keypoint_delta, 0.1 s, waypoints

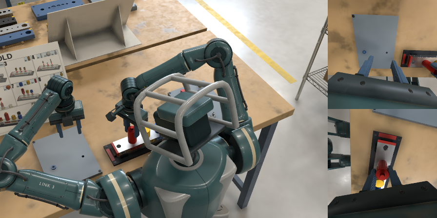R -81 1045 902, 0 100 0, -80 0 60, 33. L -289 993 849, 0 100 1, 95 0 30, 50. Base. Camera 1138, 2 72 70, 100 -3 0

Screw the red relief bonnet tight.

R499499500509500494496501507 L501500501499500499499500499 B500500500
